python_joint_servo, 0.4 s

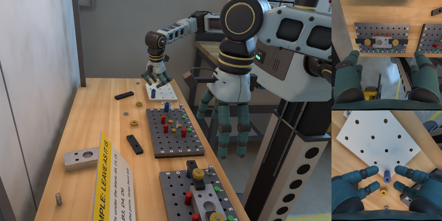R joints 73 66 -86 107 -100 89 87, 425 -321 66, -10 -9 -99, -69 72 0, 27, tips 19 -22 109, 19 22 109, -19 21 109, -19 -22 109. L joints 134 71 -120 118 -73 94 -47, 402 300 251, 0 0 -100, 0 -100 0, 112, tips 19 66 131, 19 -66 131, -19 -66 131, -19 66 131. Torso joints 738. Base. Camera 605 666 516, -20 -84 -50, -98 18 9
right.servo_j([1.276, 1.158, -1.504, 1.864, -1.749, 1.548, 1.525])
right.gripper.move(0.027)
right.move_thumb(0.019, -0.022, 0.109)
right.move_index(0.019, 0.022, 0.109)
right.move_middle(-0.019, 0.021, 0.109)
right.move_ring(-0.019, -0.022, 0.109)
left.servo_j([2.332, 1.246, -2.102, 2.054, -1.280, 1.642, -0.814])
left.gripper.move(0.112)
left.move_thumb(0.019, 0.066, 0.131)
left.move_index(0.019, -0.066, 0.131)
left.move_middle(-0.019, -0.066, 0.131)
left.move_ring(-0.019, 0.066, 0.131)
torso.move(0.738)
base.move(0.000, 0.000, 0.000)

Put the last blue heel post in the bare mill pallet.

right.servo_j([1.265, 1.144, -1.511, 1.851, -1.761, 1.533, 1.528])
